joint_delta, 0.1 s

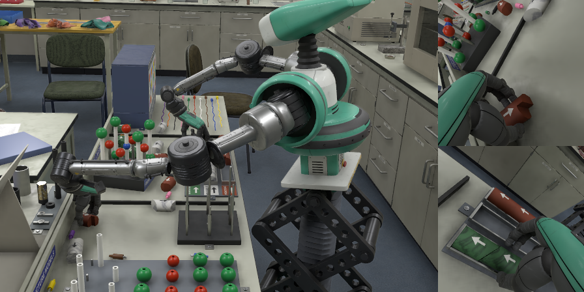R joints 106 22 -130 61 -61 98 7, 514 -243 833, 3 -2 -100, -92 -40 -2, 42, tips 15 18 125, 24 75 125, 6 75 126, -10 41 60, -22 40 54. L joints 67 55 -61 52 113 -80 -107, 555 406 819, 17 0 -99, 1 100 0, 31, tips 15 -22 124, 23 -68 125, 6 -68 125, -10 -40 61, -21 -40 55. Torso joints 234. Base. Camera -273 1538 1562, 34 -87 -36, -93 -37 3

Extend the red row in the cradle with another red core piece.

R508504502507501505502501t500500500i500500500m500500500r500498504l501499505 L503508502512500496508485t501487497i500508499m500507498r500500498l500499498 B500500500
